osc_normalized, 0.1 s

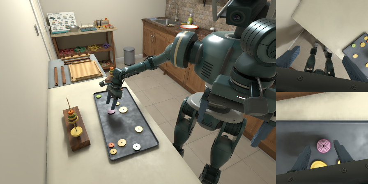R 312 -521 65, 35 -12 -93, -32 -95 0, 59. L 474 81 404, 0 0 -100, 0 -100 0, 110. Base. Camera 807 68 690, -65 -49 -57, -60 80 0

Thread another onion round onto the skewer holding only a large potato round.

[-0.001, 0.001, -0.037, 0.000, 0.000, 0.000, -0.07, 0.000, 0.000, 0.000, 0.000, 0.000, 0.000, -1.00, 0.000, 0.000, 0.000]
